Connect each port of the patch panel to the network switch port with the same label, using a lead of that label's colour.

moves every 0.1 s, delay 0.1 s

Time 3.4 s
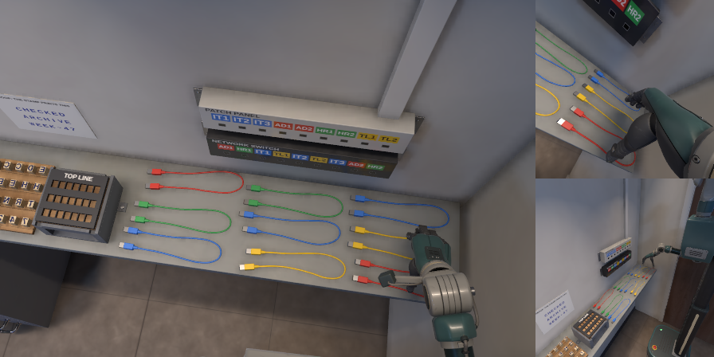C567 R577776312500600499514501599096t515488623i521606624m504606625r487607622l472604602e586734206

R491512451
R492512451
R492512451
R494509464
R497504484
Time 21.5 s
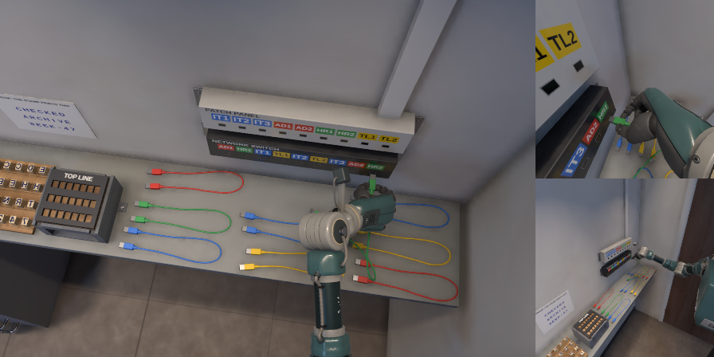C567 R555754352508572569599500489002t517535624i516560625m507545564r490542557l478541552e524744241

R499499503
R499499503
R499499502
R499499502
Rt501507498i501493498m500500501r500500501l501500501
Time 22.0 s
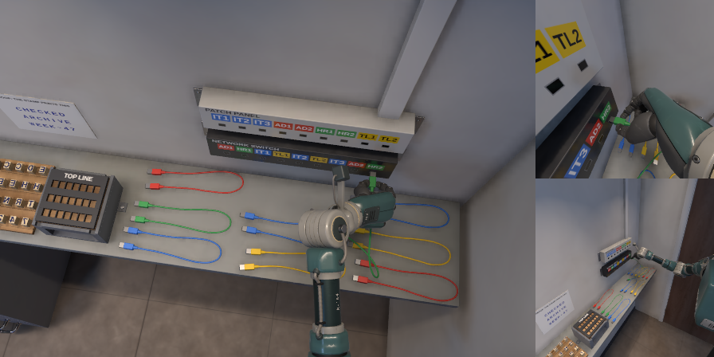C567 R555754353508571570599499489002t516535624i516560625m507545564r490542557l478541552e524744242

Rt501508498i501492498r500501500l501500500
Rt502509497i501490497m500500499
Rt502511497i501489497r499501499l500501499
Rt502512496i502488496r499500499
R498499501t503515495i503485494
R498498502t503516495i503484494r500500499
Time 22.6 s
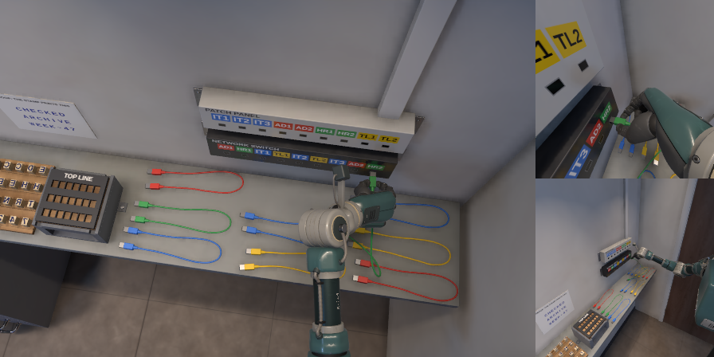C567 R555754353508571570599499489001t516536624i516560625m507545563r490543557l478542551e524744243

R498498503501500499500
R498499503507502498500
R497501503514504497500
R497503503518504497500
R498502502519504496500e493514489
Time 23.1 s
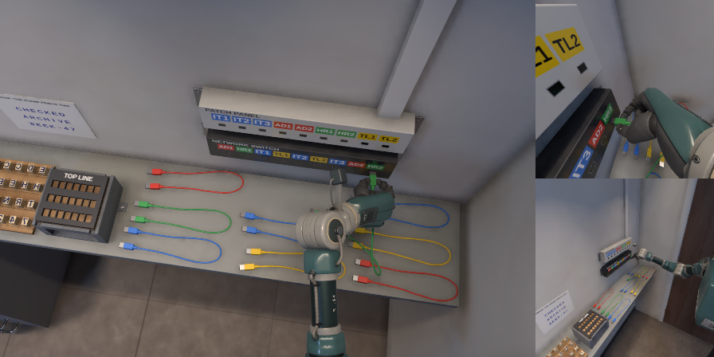C567 R555754354513562578599498485001t515536624i516560625m507545563r490543556l478542551e521748240

R498502501519505496500
R497502501518505497500
R498501501512503498500t502517494i502484494m500501499
hold
R499499502
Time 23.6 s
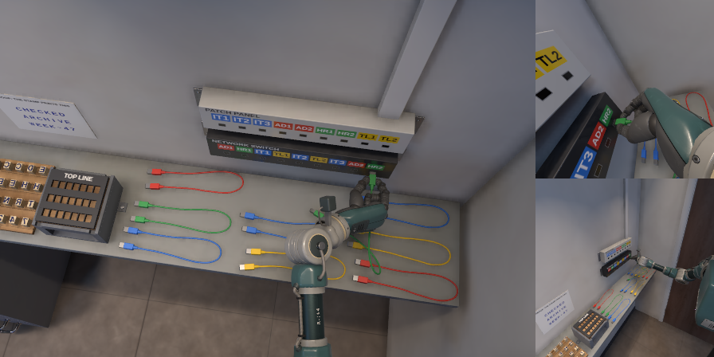C567 R555754355522538590597498477001t514536624i516560625m507545563r490543556l478542551e517754237

hold
hold
hold
hold
R498499504500501500500t503519492i503480492
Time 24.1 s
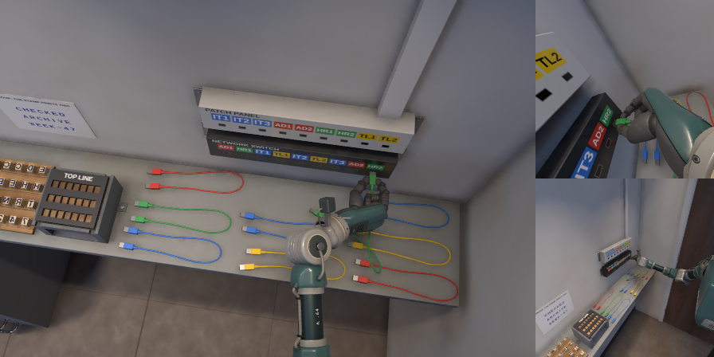C567 R555754355522538590597498477001t514537624i516560625m507546563r490543556l478542551e517754237

R498499506t504525489i505475489
R499499507500501499500t504525489
R499499508
R500500509i505474489
R500500510
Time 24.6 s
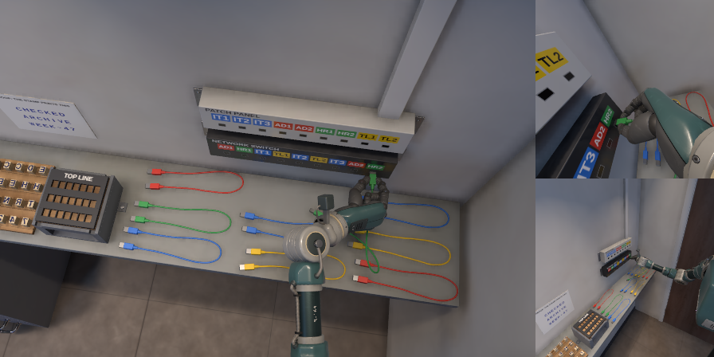C567 R555754355524539589597498475000t513538623i516560625m507546562r490543556l478542551e516754239

R501501511
R501501512
hold
hold
hold
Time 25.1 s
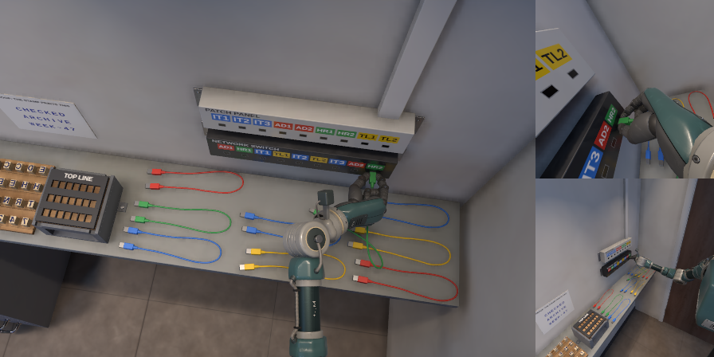C567 R555754358523538589597498476000t512538623i515560625m507546562r490543556l478542551e515754241

hold
hold
hold
hold
hold
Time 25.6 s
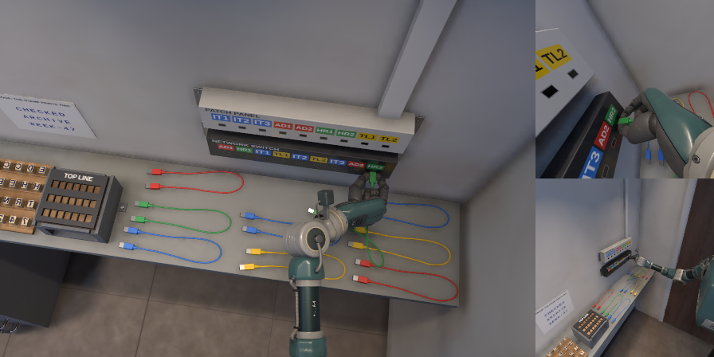C567 R555754358523538589597498476000t512538623i515560625m507546562r490543556l478542551e515754241

hold
hold
hold
hold
hold
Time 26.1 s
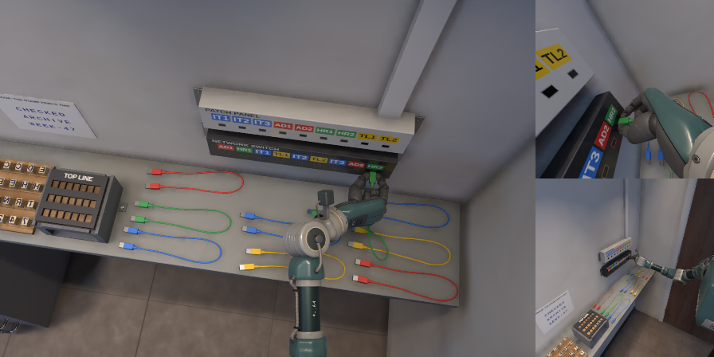C567 R555754358523538589597498476000t512538623i515560625m507546562r490543556l478542551e515754241

hold
hold
hold
hold
hold
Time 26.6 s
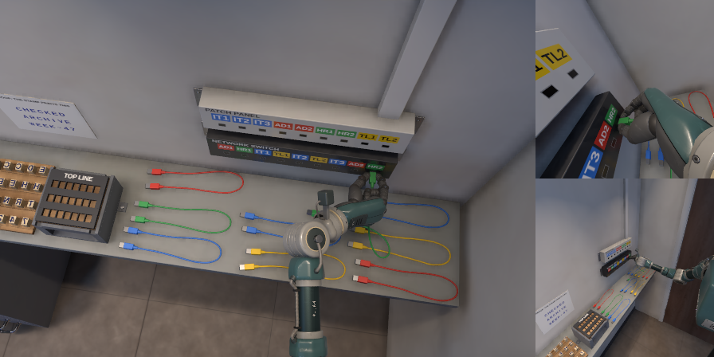C567 R555754358523538589597498476000t512538623i515560625m507546562r490543556l478542551e515754241

hold
hold
hold
hold
hold
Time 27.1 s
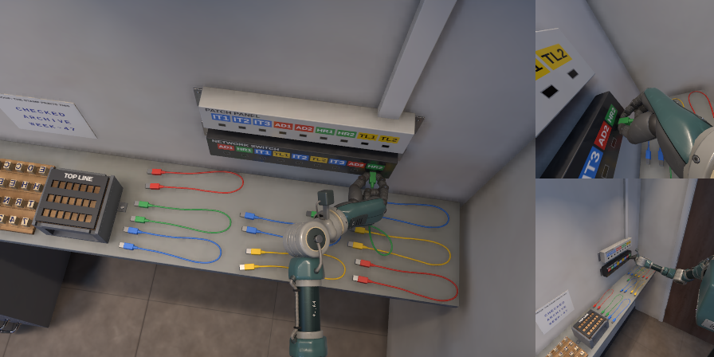C567 R555754358523538589597498476000t512538623i515560625m507546562r490543556l478542551e515754241

hold
hold
hold
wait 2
R500500502t505521491i504476489m500499501
R499499499t504510497i503487495m500500502r500498504l500499501
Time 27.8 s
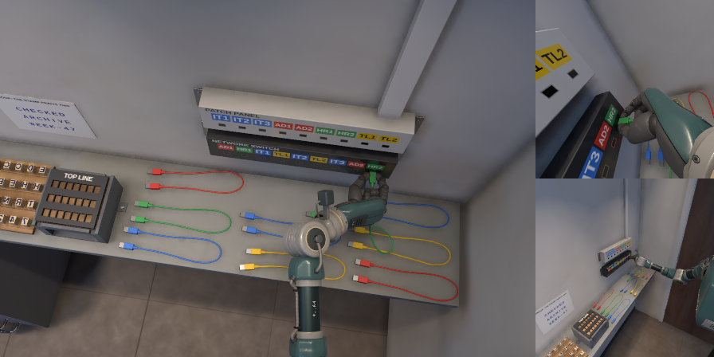C567 R555754358523538589597498476000t513538623i516560626m507545562r490543556l478542551e516754240

Rt502496500i499499499m500497508r501496506l501499504
R498496499t500492501i496504500m500499508r500499505l501498505
R497495493t501491501i498504500r500500504
R496494484t501492501i498503500m499501505r500500504e509498485
R496493471498497499500t500497501i498501500m499500502r500500504l500500502
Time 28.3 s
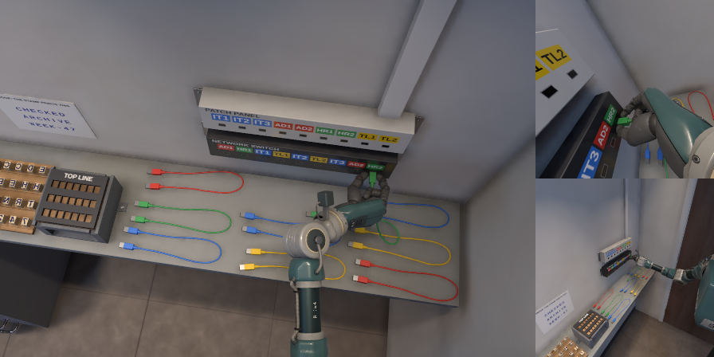C567 R554753356523538589597498476009t515530624i516565626m507544571r490540563l479540556e517754237

R495493461496493497500t500501500i499500500m500500502
R494494454493489496500i500499500m500500501l500500502e528484447
R493496454491487495500t500501500e532473444
R491499465490485494500e528468453
R489504478490484494500l500499501e523467466
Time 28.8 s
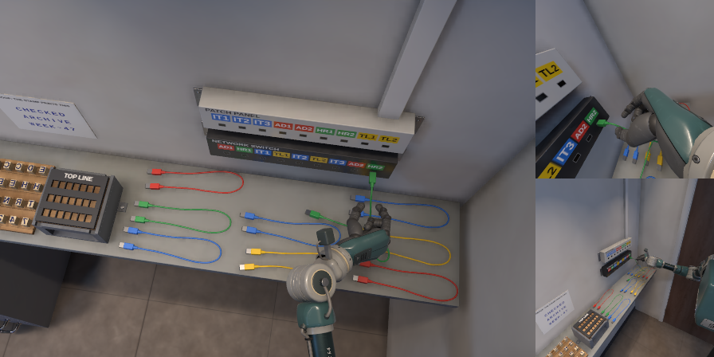C567 R552751334511547587599490493010t515529625i515565626m506544574r490541566l478540559e531744211

R488506488490485494500
R488507493490485494500
R488507496490484494500
R489508498490484494500
R489509500490485494500
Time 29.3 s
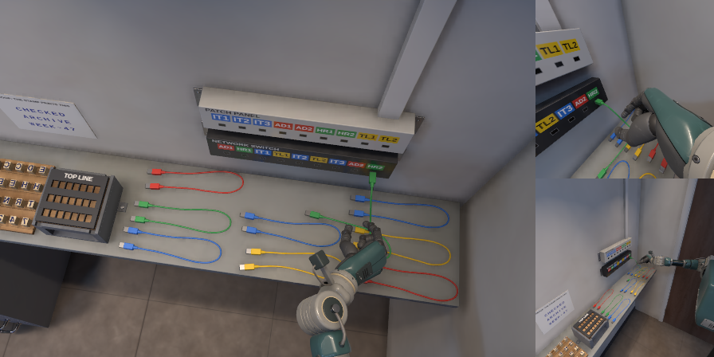C567 R545756329493562578595480524010t515529625i515565626m506544574r490541566l478539559e539729204

R488510502490485494500
R487509503490485494500
R488509503490485494500
R488509503490485494500
R488509503490485494500
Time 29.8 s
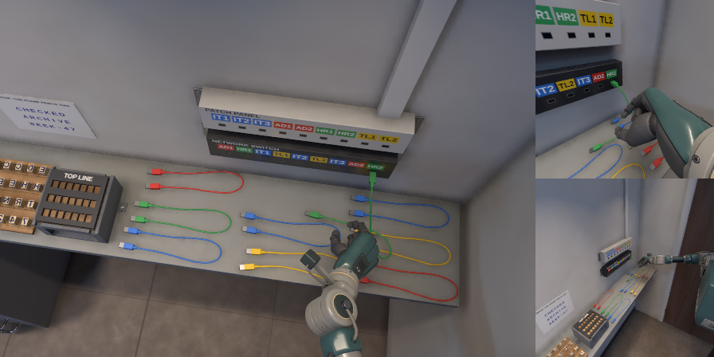C567 R539762330481577561582478553010t515529625i515565626m506544574r490541566l478539559e543720207

R487509503490485494500
R487509503490485494500
R487510504490485494500
R487511504490485494500
R488511505490485494500
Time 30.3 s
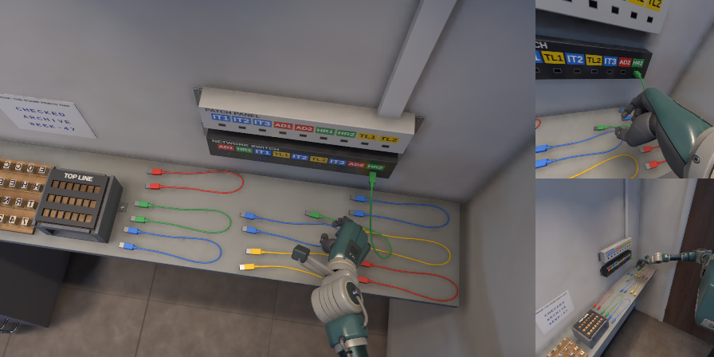C567 R532768332476589539561483577010t515529625i515565626m506544574r490541566l478539559e543718213

R488512507491485494500
R489514510490485494500
R490517513490485494500
R493520518491486494500
R496523523492487494500
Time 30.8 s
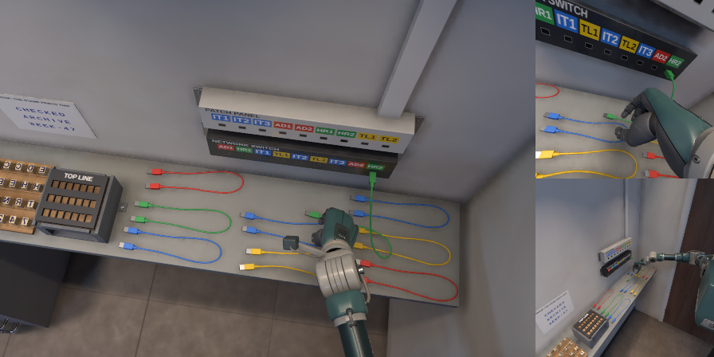C567 R527776337478596516536493593010t515529625i515565626m506544574r490541566l478539559e540725226

R499524527493489495500
R501522527494491496500
R500513517
R499504505499498499500
R500499498
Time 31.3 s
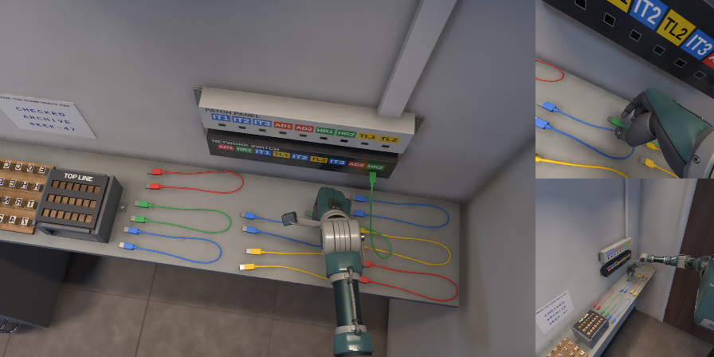C567 R527787348482598502521502598010t515529625i515565626m506544574r490541566l478539559e533731240

hold
R499501499t500498500i500502500
R500509503500501499500t500497500i500503500
R502517506500503499500i500502500
R504520507
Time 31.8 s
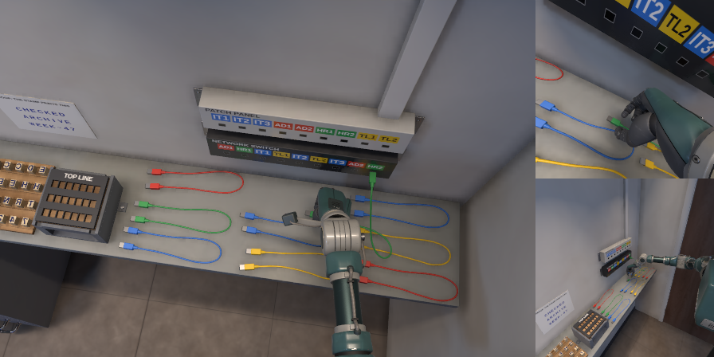C567 R528789349483598502522502598013t515527625i515567626m506544574r490541566l478539559e531733242

R504520506501503500500
R503519505501503499500
R501517503
R500514501500501500500
R499511500500501500500
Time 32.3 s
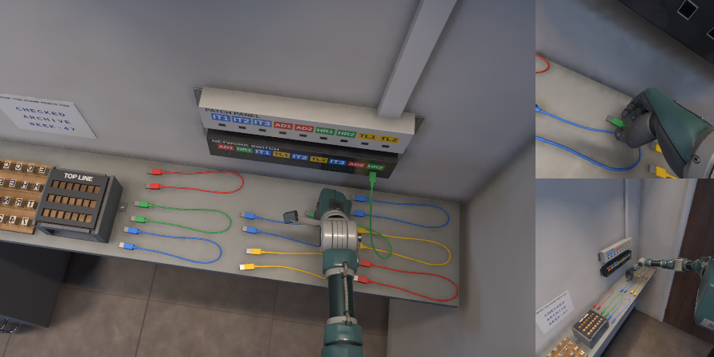C567 R530800352483599504526501597014t515526625i515567626m506544574r490541566l478539559e527737245

R499506499
hold
hold
hold
R497501499500501500500t500506500i500494500
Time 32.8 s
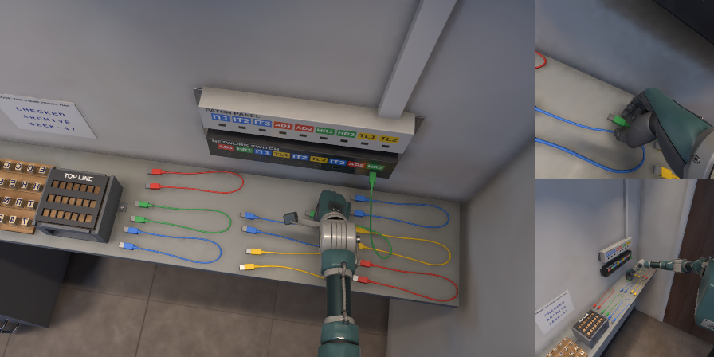C567 R530802352483599504526501596014t515526625i515567626m506544574r490541566l478539559e526738246

R497500499
R497500499500501500500t500507500i500494500
Rt500507500i500494500
Rt500506500i501494500
Rt500507499i501493499
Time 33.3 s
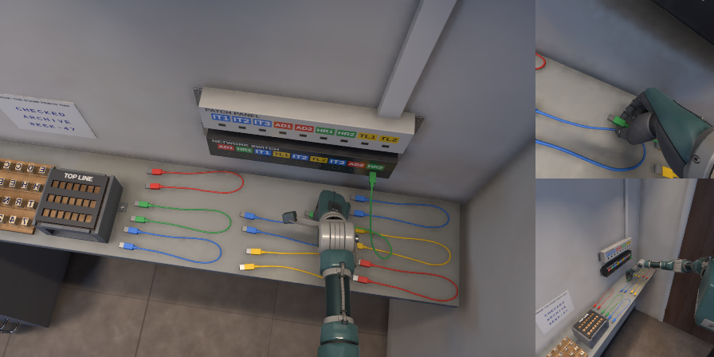C567 R530802352483598504528501596004t515532625i516559626m506544574r490541566l478539559e526738246

hold
Rt501509498i501493498m500500498r500500498l501501498
Rm500500497r500500497
Rm500500497r500500497l501500497
Ri501493498m500500497r500500497l500500498
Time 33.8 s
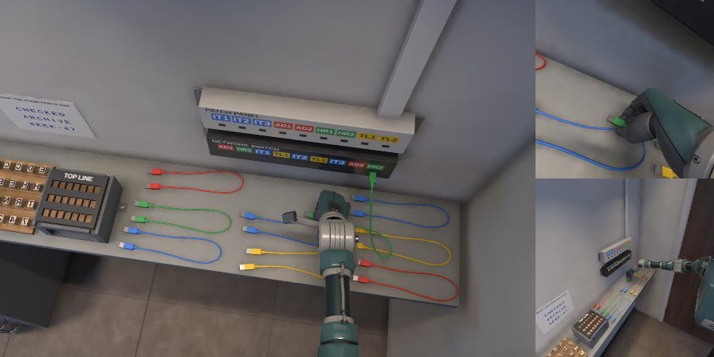C567 R530802352483598504528501596003t515532626i516557626m506544571r490541564l479540557e526738246

R499501499500500501500
R500502499502500507500
R501503498504500513500
R501503498505500516500
R501503498505500517500
